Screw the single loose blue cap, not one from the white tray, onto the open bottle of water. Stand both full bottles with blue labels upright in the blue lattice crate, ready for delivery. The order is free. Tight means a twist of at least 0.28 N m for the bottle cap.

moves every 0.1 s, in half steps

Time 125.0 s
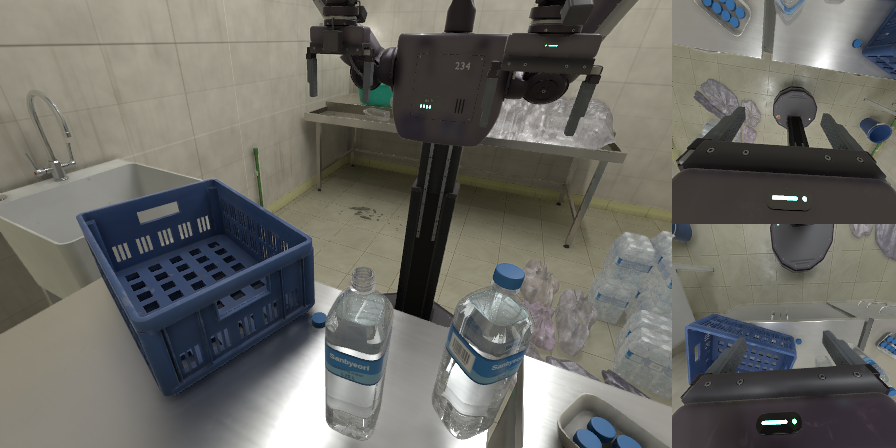C530 R502526434500600500592500460110e481457507 L575528380500600500408500540110e637456425

R501498502 L501500502
R498502501498494501500 L497504503
R496510499494486502500e503496512 L490512501501502502491
R489520497488474503500e496502522 L477526498502506506500
R479530493483458505500 L462542498502510508481
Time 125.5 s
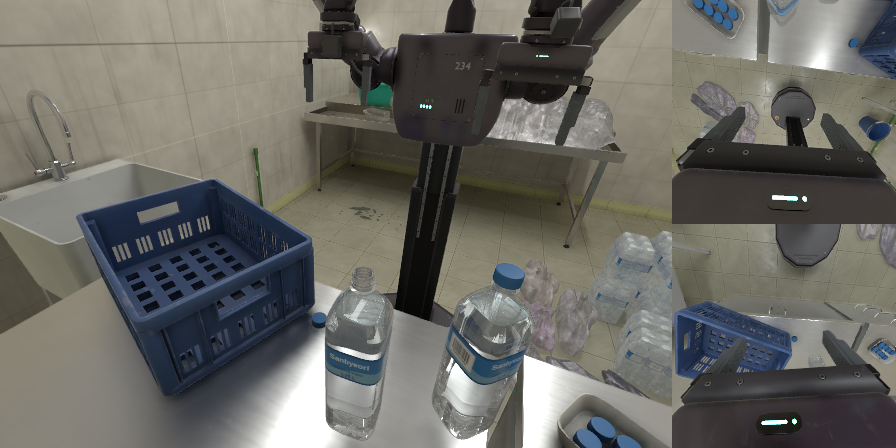C530 R500529433499600494597499474110e480457511 L571532380498600501410497543110e636458423

R470542487477440508500 L447560496503512510500
R460552484472424512500 L432574493503514512477
R458554482468416519500 L421584492504516514500e464556443
R461548479466412528500 L419588493504518515490e461568440
R468536480466412536500 L421588492502518516500
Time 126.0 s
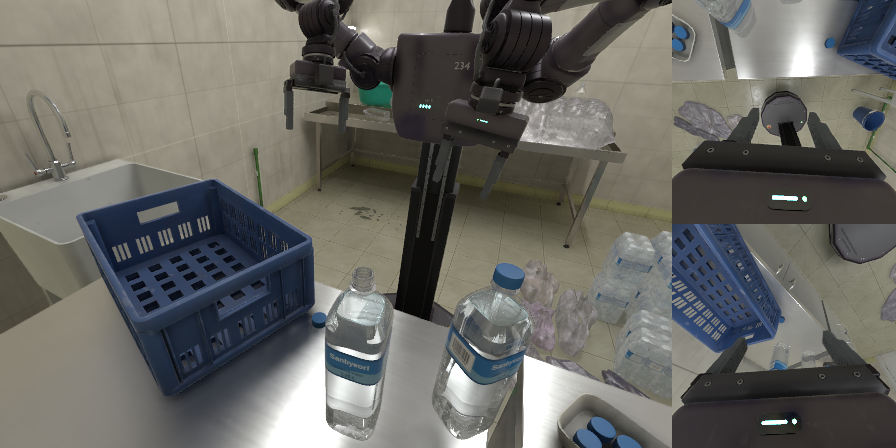C530 R489543427497594465587520545110e469468522 L550554377487599506418486556070e629471410

R474528480465414540500 L421588492502518516490
R478520479465418547500 L421590492500520516500
R480516479467422554500 L421590492501524518495
R482516478469426562500 L421592492497534521500
R483518476472432566500 L423592492494544524500e444564486
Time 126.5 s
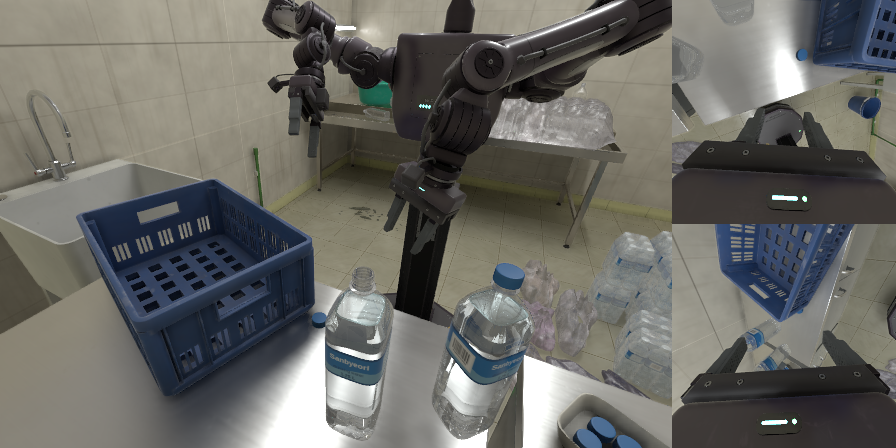C530 R483549421493575434515566574110e460486535 L528580375473596512438473574055e615488401

R486522477476438571500e478574518 L427590491489556528500e447564489
R488524480480444572500e481576513 L431586492482566532500e452568492
R491526482482452573500e484572510 L436584494478568535500e461580494
R491526482485458575500e492550508 L440580493476566535500e462588498
R491526484489462573500e496536507 L447574494476564533500e458586507
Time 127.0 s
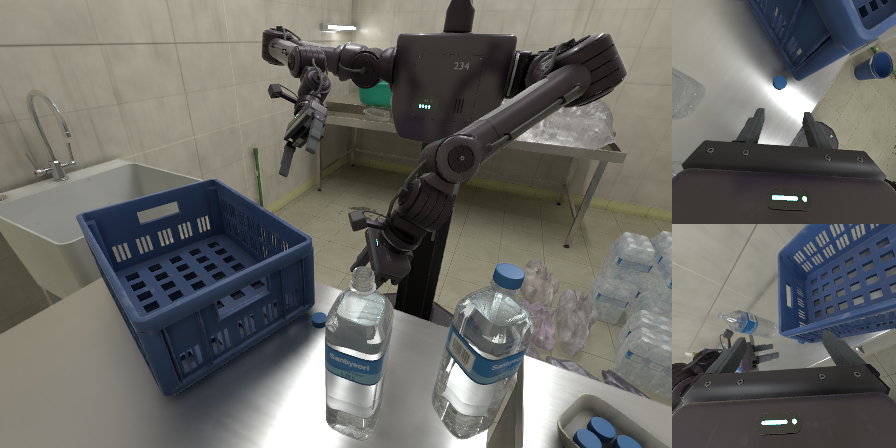C530 R479556414485555418438560551110e456505539 L509603372455587518499479598055e603508399

R492524486492468570500e497530503 L455560495477554529500e460572513
R492524488493472566500e496530499 L464548497478542525500e468566513
R493522489494476564500e497550503 L470538498480534520500
R493518489496480561500e501590510 L477530498486526516500
R494516491496484553500e508604514 L485520500490516511500
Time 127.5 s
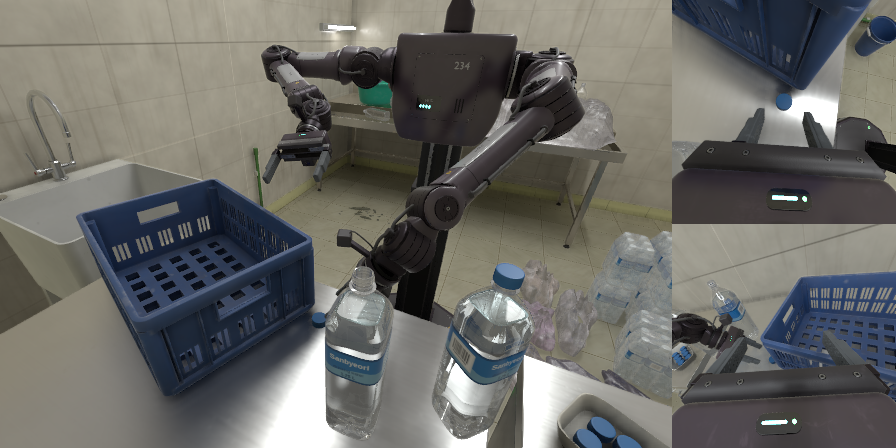C530 R476563410476539411406514531110e455517540 L500615371446581522535498594055e595523403

R498508494496488538500e511584511 L496508501495508505500
R500506500500494523500e510556508
hold
hold
R502498501498500501500
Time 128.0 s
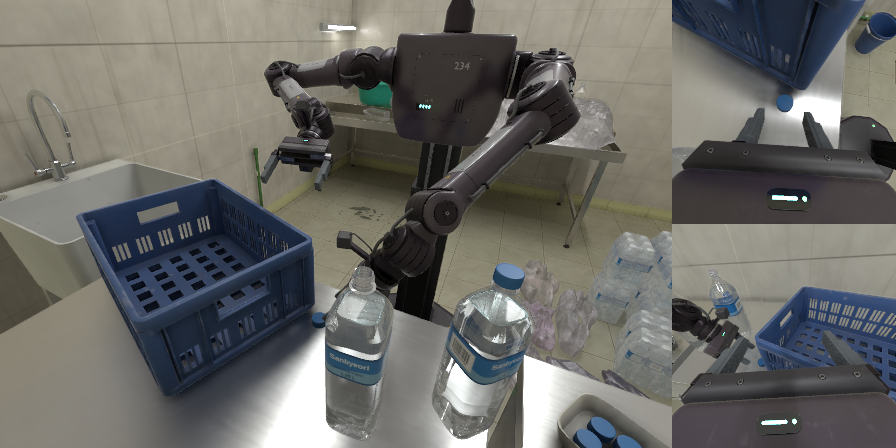C530 R476564409475534410404500527110e457528542 L500616371445581522537500593055e594525403

R501498502
hold
hold
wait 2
R505496505 L505496503
R506494507 L507496504
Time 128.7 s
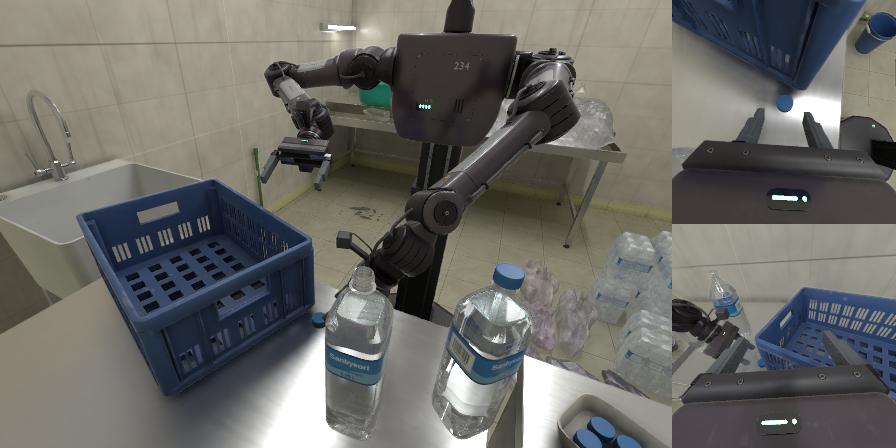C530 R476564409475534409404500527110e457528542 L500616371445581522537500593055e594525403

hold
hold
hold
L501502504
L497508505
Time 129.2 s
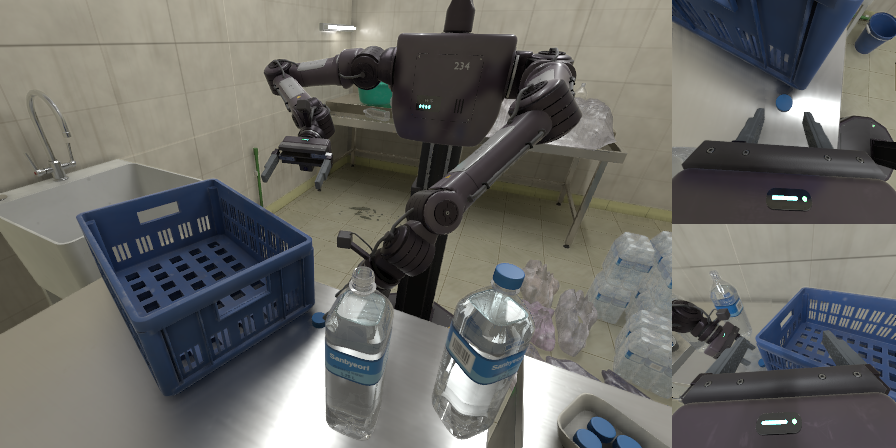C530 R476564410475534409404500527110e457527542 L500616372445581522537500593055e595525403

L491514506
L486520510
L483530513
L478534512
L480530512
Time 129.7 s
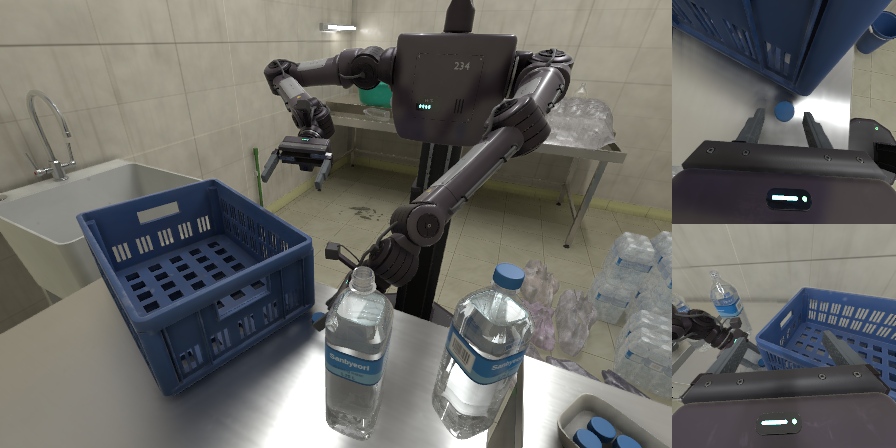C530 R476564410475534409404500527110e457527542 L494624374445581522537500593055e587533409

L487524512
L492516508
L498508507
L502500506
hold
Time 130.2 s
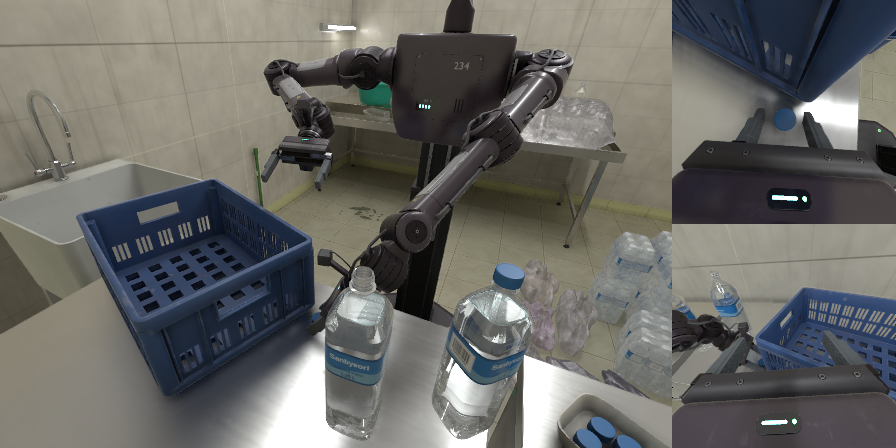C530 R476564410475534409404500527110e457527542 L491628375445581522537500593055e581541417

hold
L507496504500498500460
L507496504500498500460
L507496504500500500460
hold
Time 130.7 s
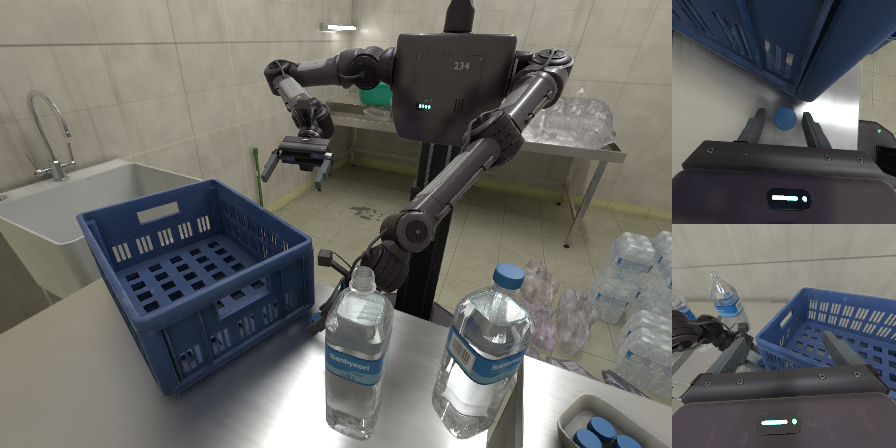C530 R476564410475534409404500527110e457527542 L491628374445581522537500593045e581541417

L506496507500500500460
L505496505498500501462
hold
hold
hold
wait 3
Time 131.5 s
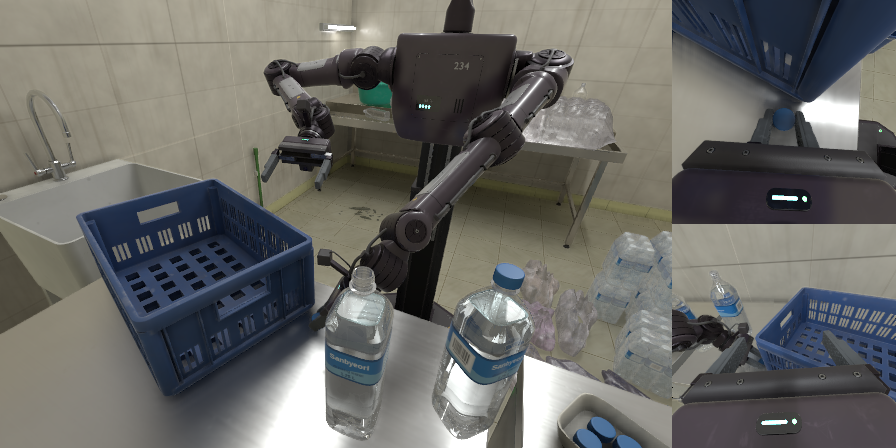C530 R476564410475534409404500527110e457527542 L491628375445581521537500593031e581541416

L508494506
hold
hold
hold
hold
L511490503
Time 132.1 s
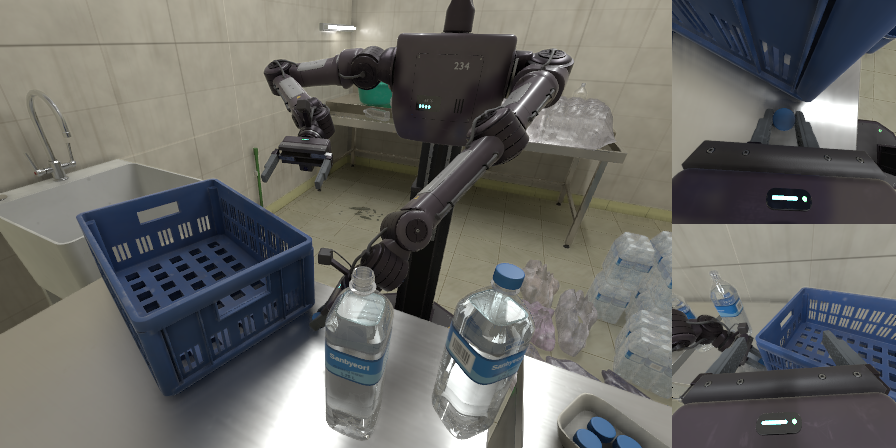C530 R476564410475534409404500527110e457527542 L491627375445581521537500593031e582540415

L518482499
L529466492
L538452488
L548432479500498500500
R502498501 L557420472
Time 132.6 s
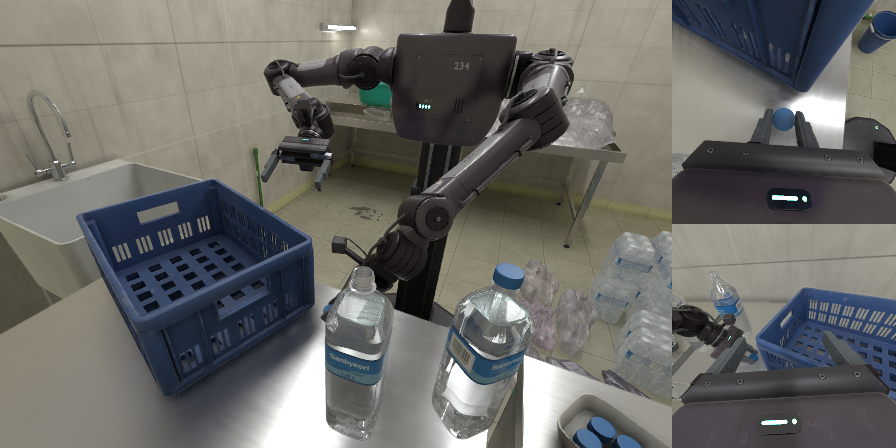C530 R476564410475534409404500527110e457527542 L499617371445581520536501593031e594526403

R505502495 L563410466499498498500
R512504482 L567406465501498498500
R524510465 L569404463501490498500
R535514447 L569404463501482498500
R548520425500502500500 L571404462503470497500
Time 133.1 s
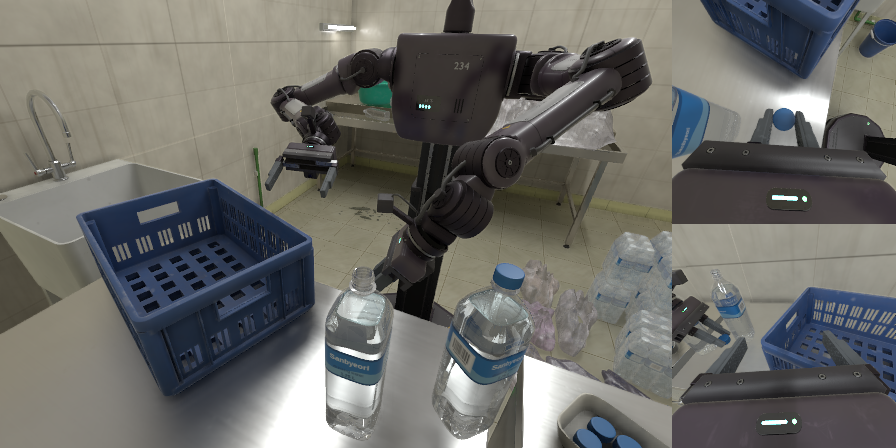C530 R480566402475534409404500527110e462550536 L516592361445582516528501596031e614507396

R559524410 L573404462504458499500e582444499
R565526404501502498500 L573406464504446499500e586448506
R567526403 L572406468506438500500e582458511
R568526405499504496500 L570406469506436500500e575464517
R566526406 L568408469504436501500e561466519
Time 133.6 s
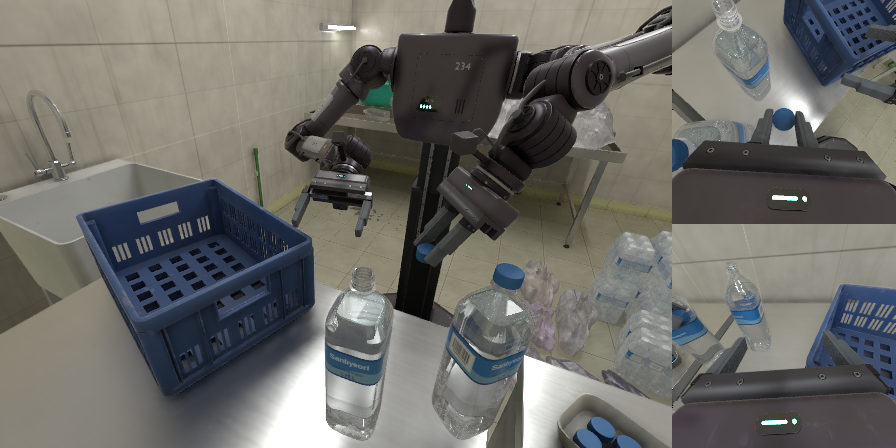C530 R498574375473535410404502529110e476572505 L536566351443582490476496597031e639494398

R564526406498506499500 L564414470500438500500e547468520
R560526409498508501500 L559420474498444501500e534470520
R555524419501510502500 L550432478496454499500
R546518432499510502500 L538446481493462498500
R533514452499508502500 L526460489495474497500
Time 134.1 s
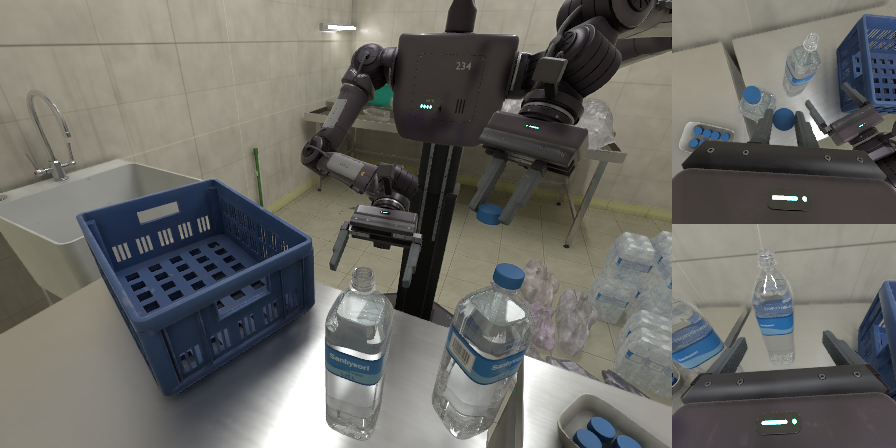C530 R514580351467534412406500535110e491572477 L551546344455581462433498575031e649486404

R520510468 L517472495495484497500
R508504485500502500500 L508486500498492499500
hold
R497500505
hold
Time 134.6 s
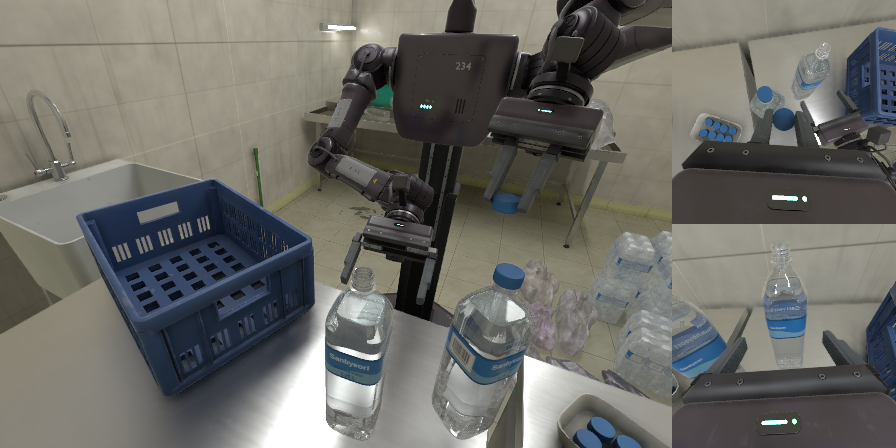C530 R518582346465534413407500537110e496570472 L554543342459581457428500569031e650484405

L499498502
hold
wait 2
R497498505 L497500505
R495498503 L493500504
R495500503 L493500504
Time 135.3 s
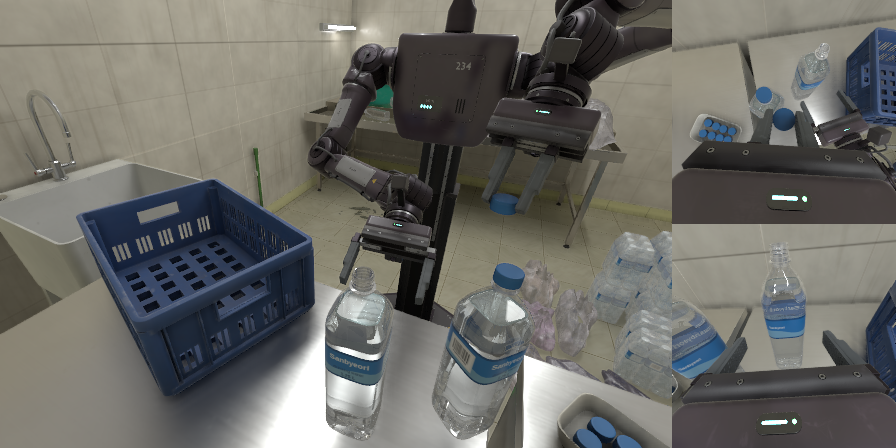C530 R517582346465534413407500537110e495570472 L553543342459581458428500569031e649484404

L495500503
hold
hold
hold
R497498497
R492496488
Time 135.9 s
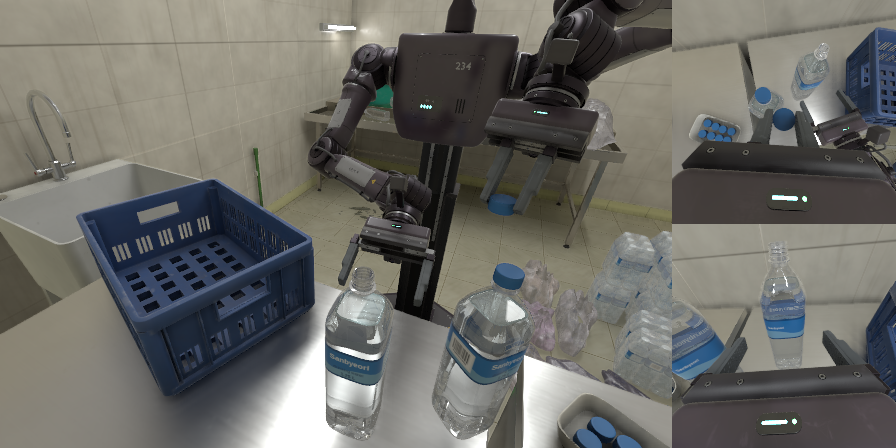C530 R516582345465534413407500537110e496570472 L552543342459581458428500569031e649484404

R487496476
R482496465
R478496456e528492472
R476498449500502500496
R475498447
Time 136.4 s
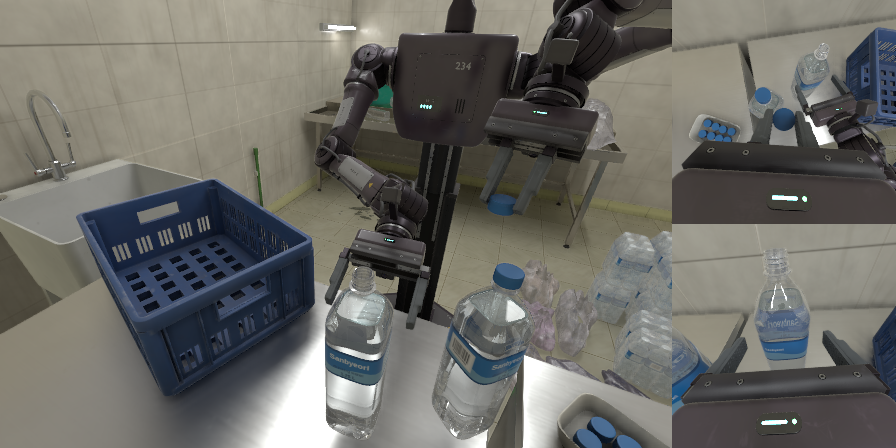C530 R511582333464534413408500538110e501568466 L552543342459581458428500569031e649484404

R475496447500500500495
R479496452
R483496461
R487496475
R491498488
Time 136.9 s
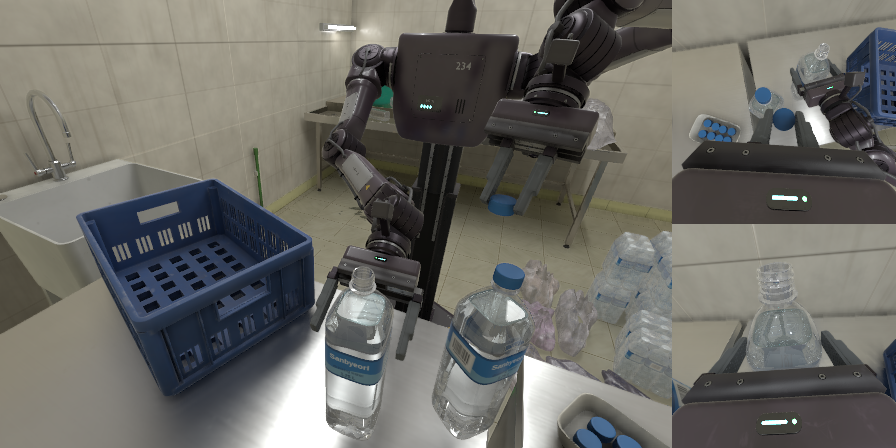C530 R506582321464534413408500538105e506561457 L552543342459581458428500569031e649484404

R495498497
hold
hold
R499498504500500500493
hold
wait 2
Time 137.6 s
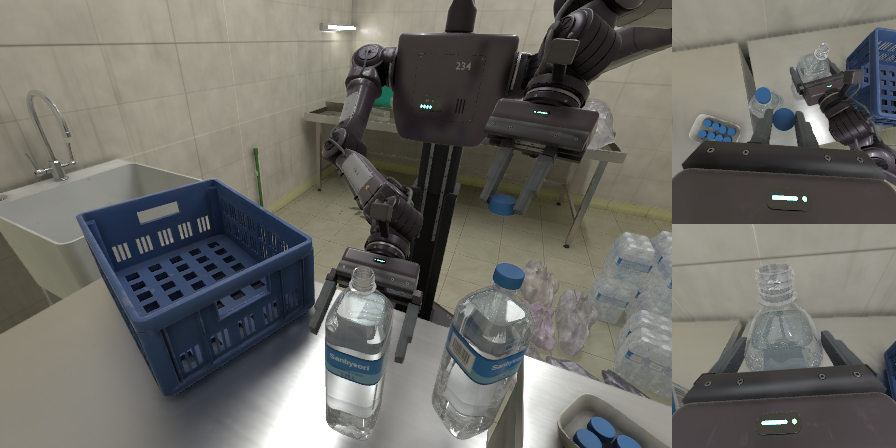C530 R506582321464534413408499538105e507561457 L552543342459581458428500569031e649484404

R499496504
R499496504498500499493
hold
R499498504500500500493
hold
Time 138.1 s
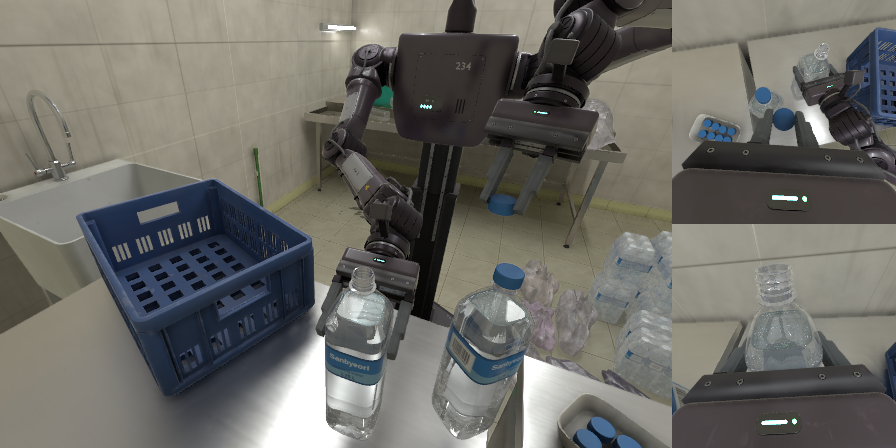C530 R506582321464534413408500538084e506561457 L552543342459581458428500569031e649484404

R499498502500500500493
hold
R499498504500500500493
L499498502
hold
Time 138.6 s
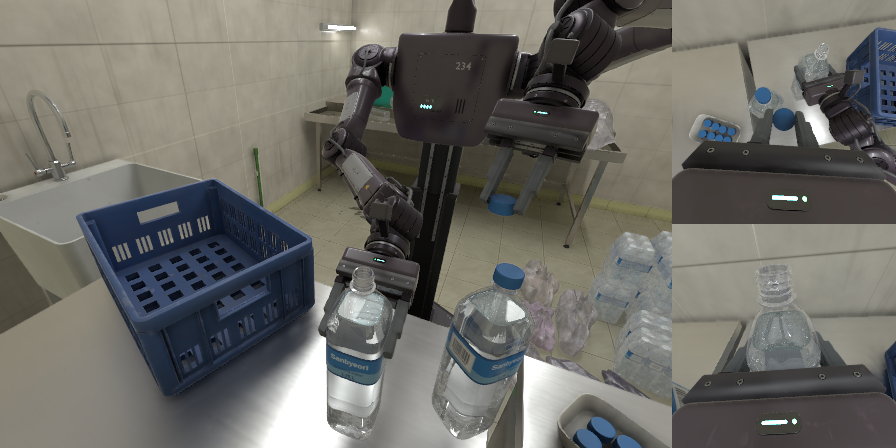C530 R506582321464534413408500538076e506561457 L552543342459581458428500569031e649484404

R499498504500500500493
hold
hold
hold
R499492504500500500493 L497498505
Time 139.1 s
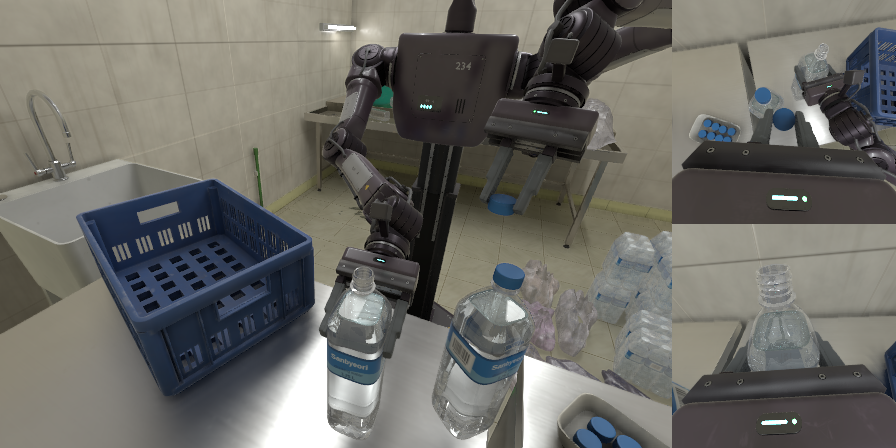C530 R506582321464534413408500538074e506561457 L552543342459581458428500569031e649484404

R499486504500500500504 L496498507
R504472507 L495498512
R510458516 L493496519
R522448527 L490496523
R532448541 L487496528
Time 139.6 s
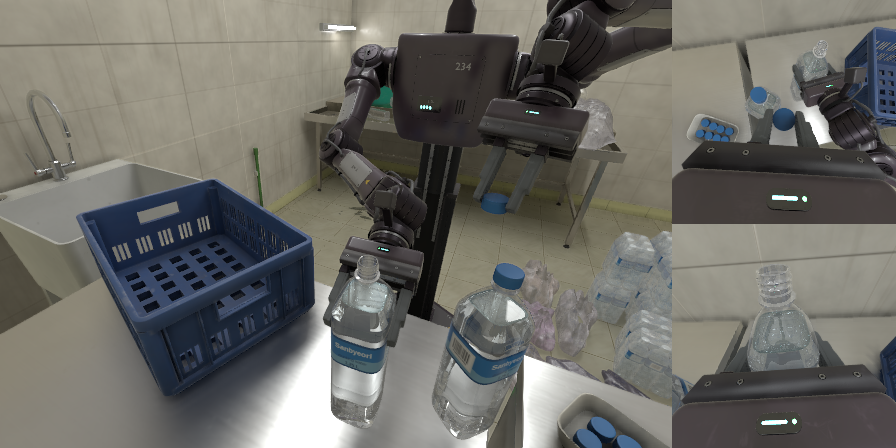C530 R508577323464536414408499538074e504562458 L550543344459581458428500569031e648484404

R544458555e493518519 L487496528
R554470562 L486498525
R562486570496498499500 L486500525e481492499
R565492574 L486500525
R566500575 L484498525
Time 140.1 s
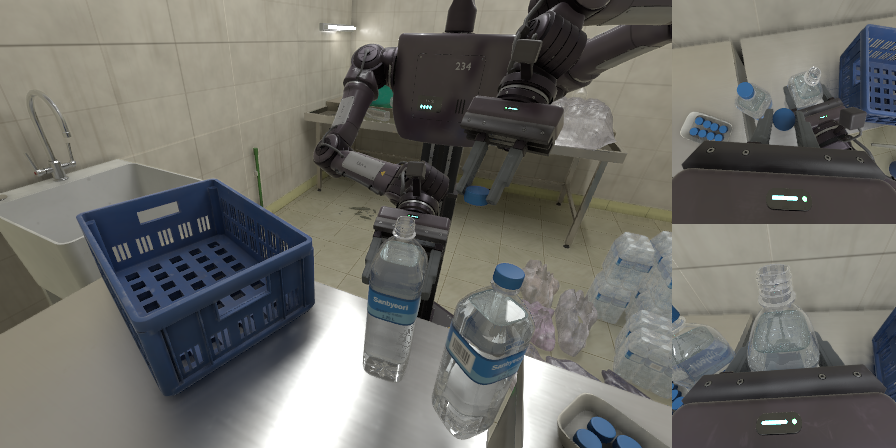C530 R523574340465535413407500537074e500567465 L547543350459581458428500569031e646482405

R563502572 L484498527
R556506562 L484500527
R543510551e507502496 L486504525
R530512535e510504499 L485508523
R521514525 L485512523
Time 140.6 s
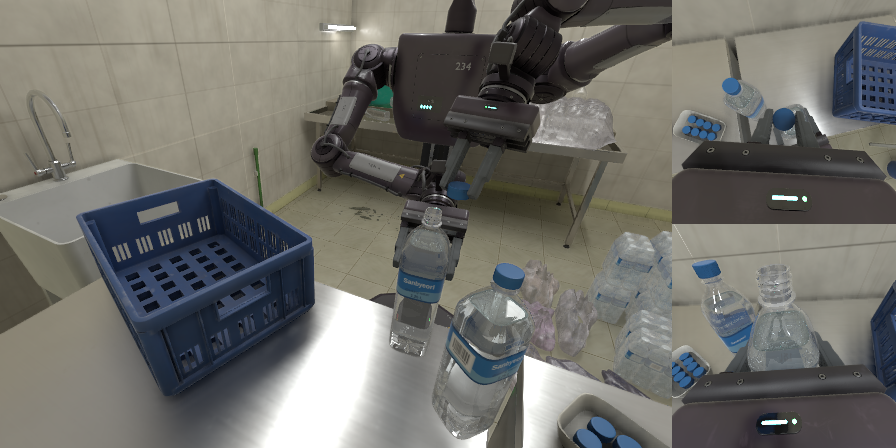C530 R536579355465535413407500537074e498566465 L543544356459581458428500569031e643482404

R510510514 L483516523
R505508509 L485518521
R502502506 L486514518
R502498506 L490512515
R499500504500500500500 L493510512
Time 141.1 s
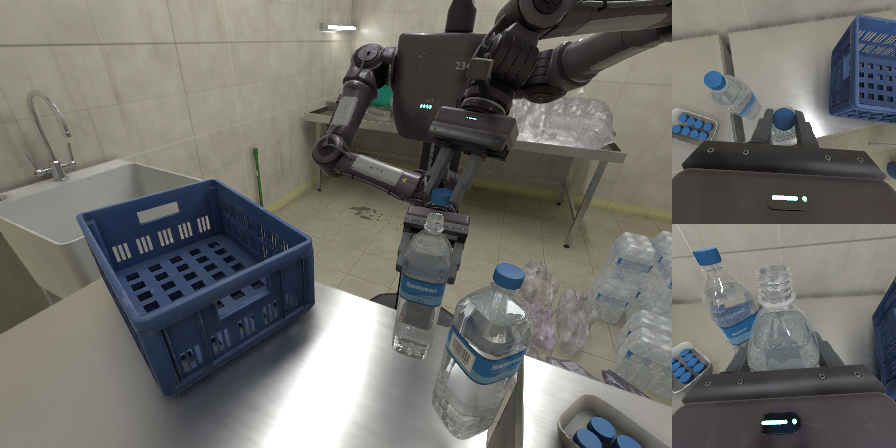C530 R537582356465534413407500537074e499567466 L539549360459581458428500569031e640483403

L496506507
hold
hold
L499498504
hold
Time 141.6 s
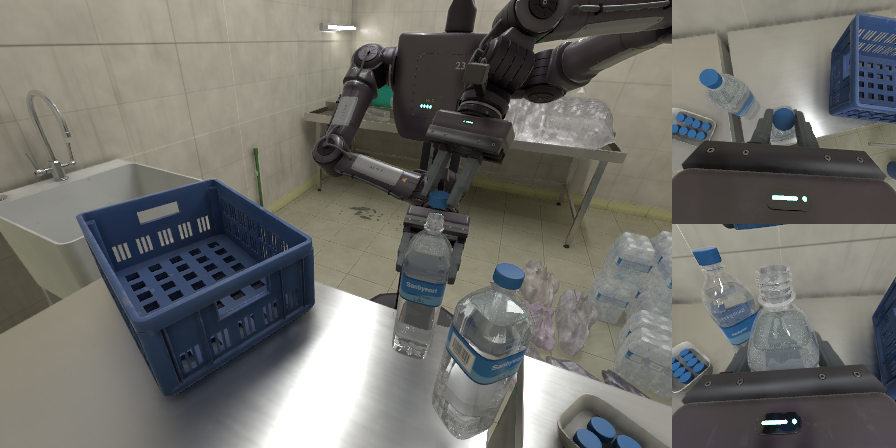C530 R537582356465534413407500537074e499567466 L539550361459581458428500569031e640483403

hold
L499500504
L499502502
L499506502
L499510502
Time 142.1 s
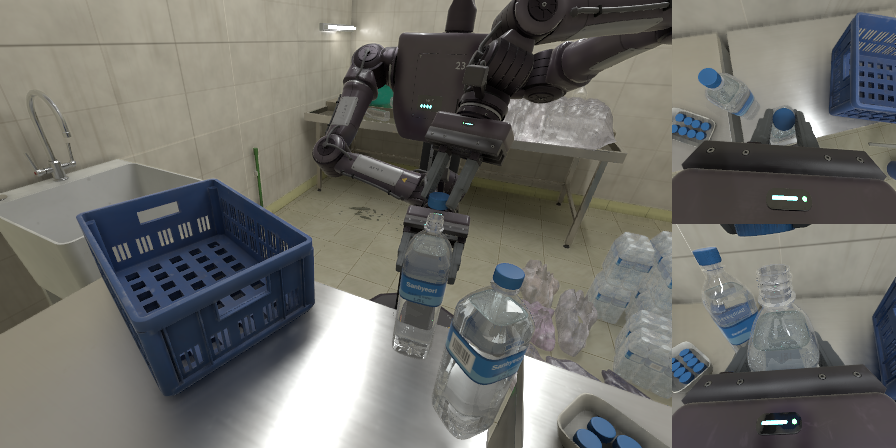C530 R537582356465534413407500537074e499567466 L538551361459581458428500569031e640484402

L499514504
L499516502
L499514502
L499512502
L499508504
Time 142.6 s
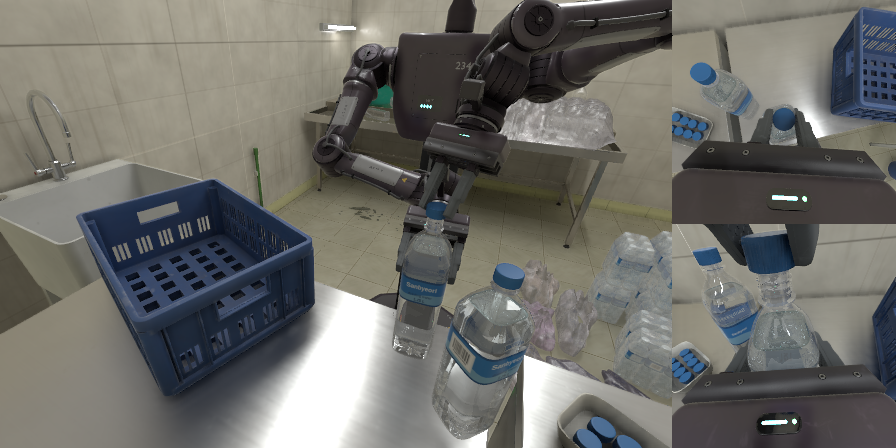C530 R537582356465534413407500537074e499567466 L538555360459581458428500569031e639486401

L499504504
L501500502
hold
hold
hold
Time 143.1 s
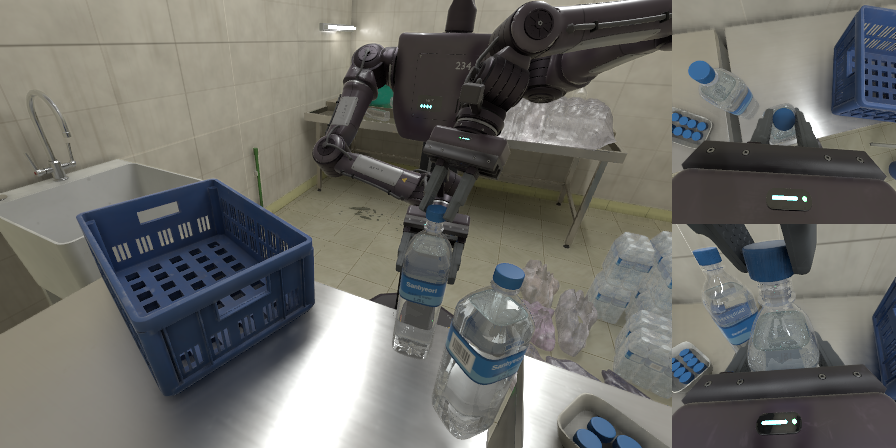C530 R537582356465534413407500537074e499567466 L538556360459581458428500569031e639486401

L499498504500502500500e494496502
L499500504500508500500
L497502505498518501500
L499502502500526500500
L499502502500536500500
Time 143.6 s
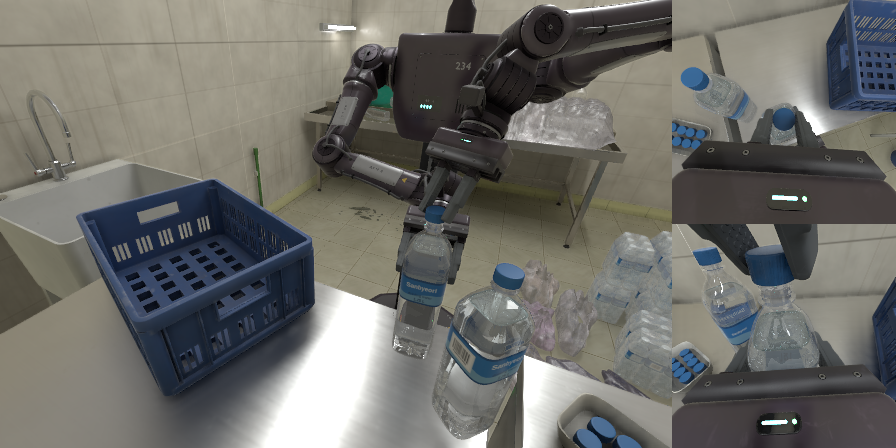C530 R537582356465534413407500537074e499567466 L538557360454581463437500578031e642487401

L499504504500548500500
L499504504500558500500e516512500
L497502505500566500500
L497502505498570501500
L499502504498574501500
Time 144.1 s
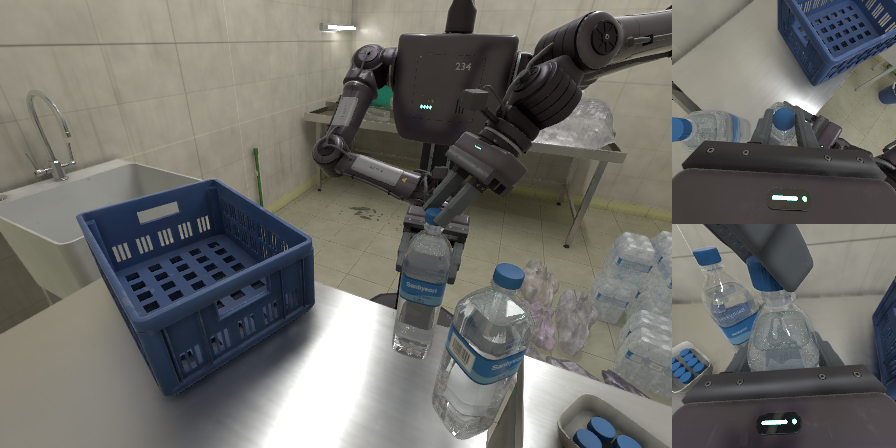C530 R537582356465534413407500537074e499567466 L538557361441581494489499599031e646490401

L499502504498574501500e450492493
L499502504498570501500
L499502504498560501500
L499502502498546501500
L501502502498532501500
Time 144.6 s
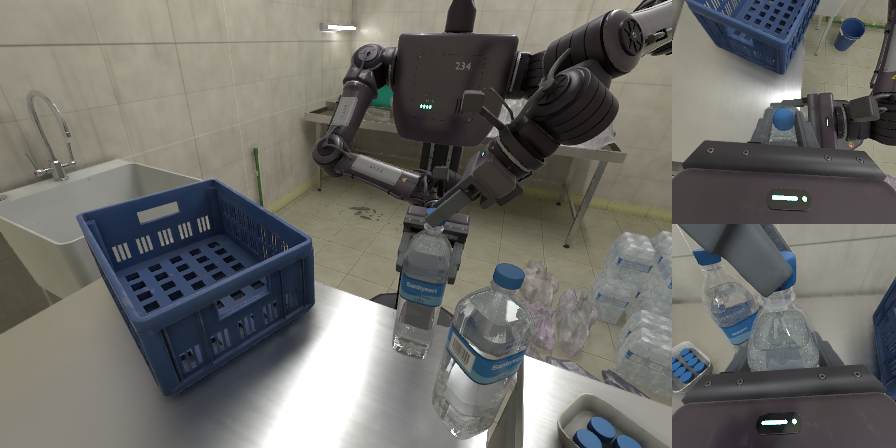C530 R537582356465535413407500537074e499567466 L538558362448580528548500588031e632487400

L500502500500520500500
hold
hold
hold
L500502500499498498515
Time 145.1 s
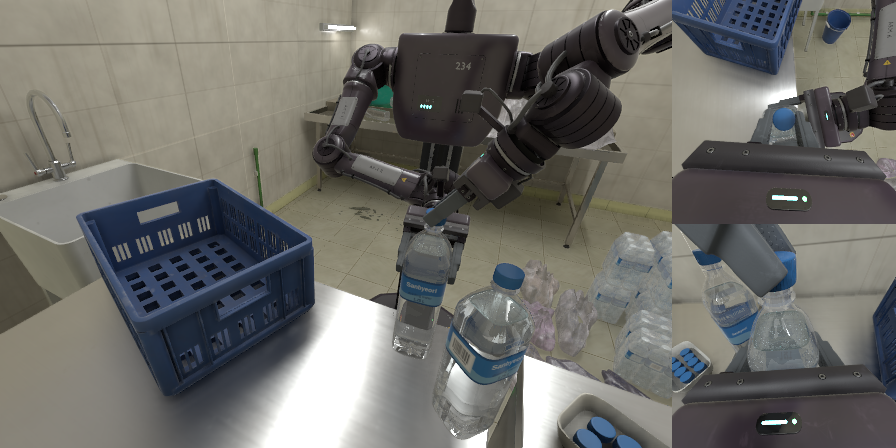C530 R537582356465535413407500537074e499567466 L538558362450580533556500583031e628487400

hold
hold
hold
hold
hold
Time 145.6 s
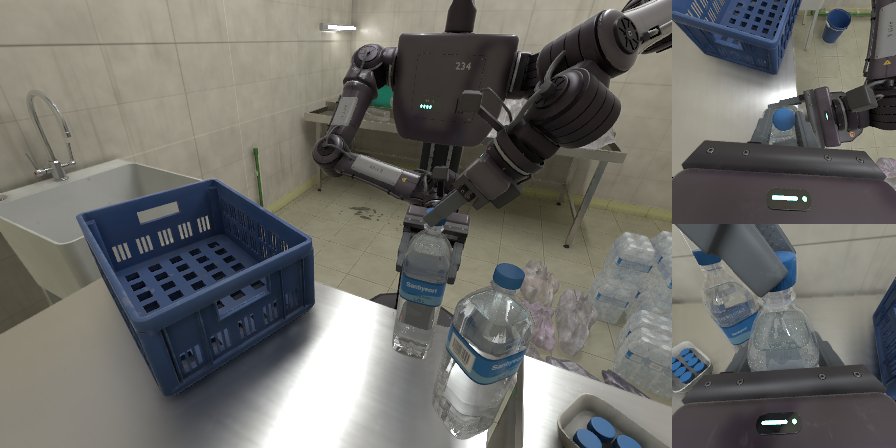C530 R537582356465535413407500537074e499567466 L538558362451581533556500583031e628487400

hold
hold
hold
hold
L499498504501494496500
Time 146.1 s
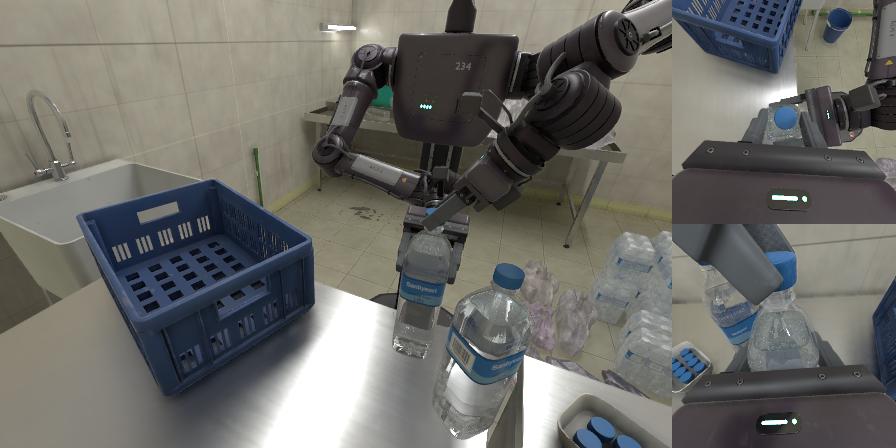C530 R537582356465534413407500537074e499567466 L538558362451581533555500583046e628487400

L499500504505482488500
L499500504512464474500
L499500502516440458500
L499500502516422450500
L501500504513414449500
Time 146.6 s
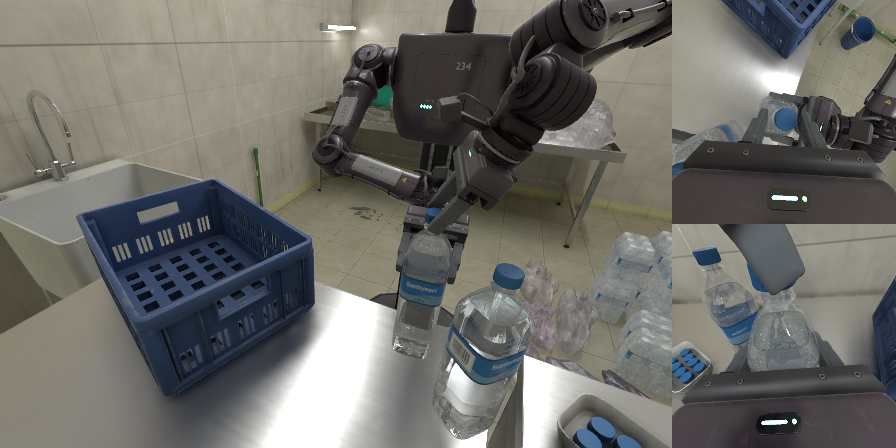C530 R537582356465535413407500537074e499567466 L538558362463590523512480597046e621484402

L503500503509408450500e429488519
L502500501504404453500
L502500501499404459500
L501502504494408464500e424504525
R501498504 L502502506492424471500
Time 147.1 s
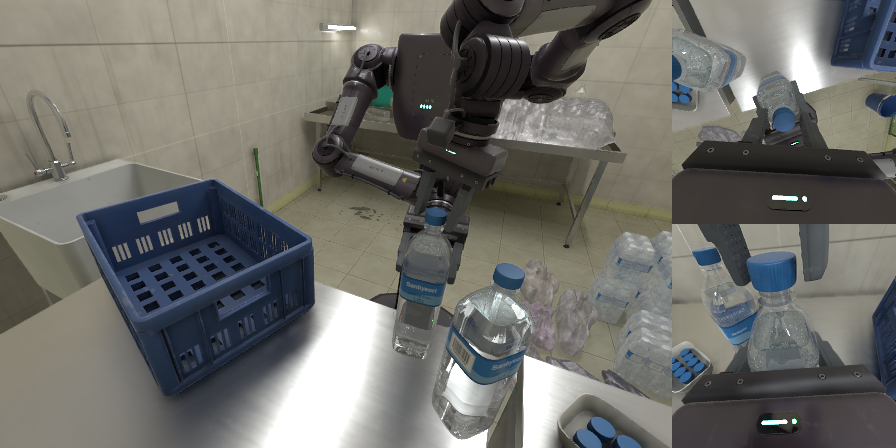C530 R537582356465535413407500537074e499567466 L539559361491599505426489566046e604482407

L503498503492446479500e449504524
L503500503495468489460
L503500503497488497460
L503500503500498500460
hold
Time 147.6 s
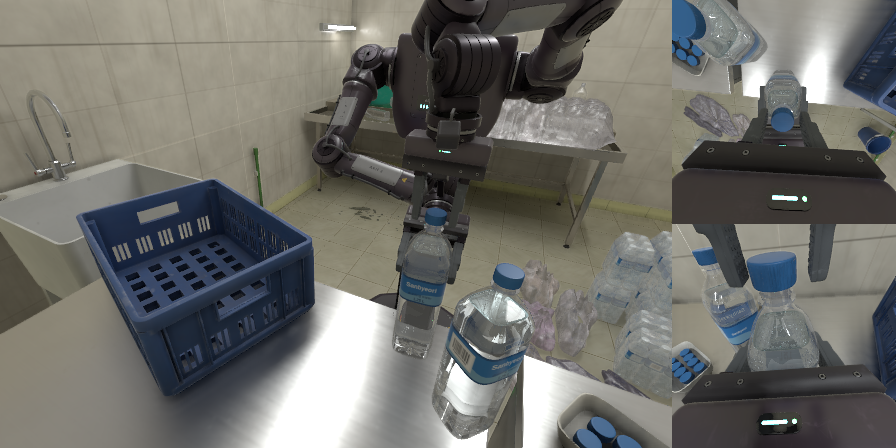C530 R537582356465534413407500537074e499567466 L539559361500600500410500544046e598482410

hold
L502500506500502500467
hold
L500500506500500500500
L500500506500508500500
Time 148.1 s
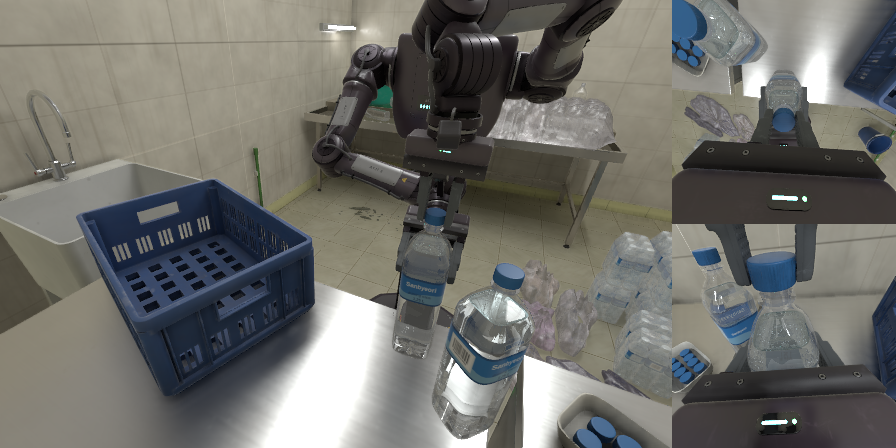C530 R537582356465534413407500537074e499567466 L539559361500600500410500544031e598482410

L500500506500524500500
L500500506500548500500
L502500506500576500500
L501500504500596500500
L501500504500604500500
